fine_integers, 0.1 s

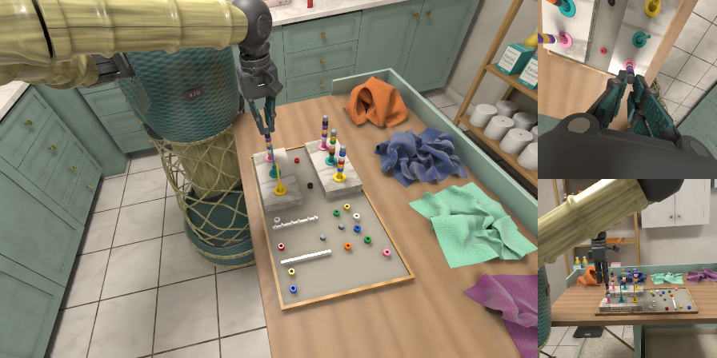R 409 123 973, 1 0 -100, -17 -98 0, 12. Camera 933 -65 1383, -63 21 -75, 43 90 -11
40867,12338,97284,-31268,2755,-87,1194

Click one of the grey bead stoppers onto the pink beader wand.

40862,12306,96985,-31266,2753,-66,33
